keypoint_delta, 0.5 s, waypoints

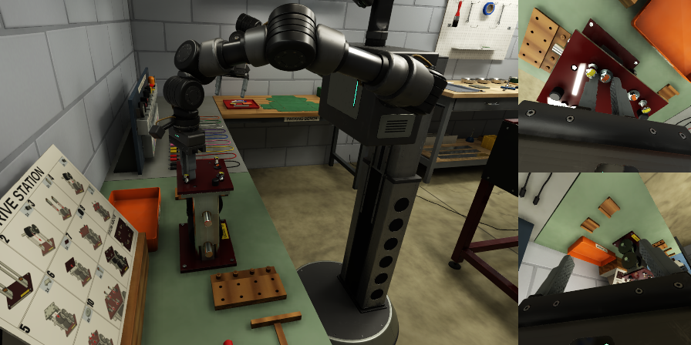R -107 271 1297, -15 88 -45, 95 0 -31, 100. L -170 370 754, 0 100 0, -62 0 78, 20. Camera 1394, 2 43 90, 100 -4 0

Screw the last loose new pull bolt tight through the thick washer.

R500500500 L496500501485500476514500526
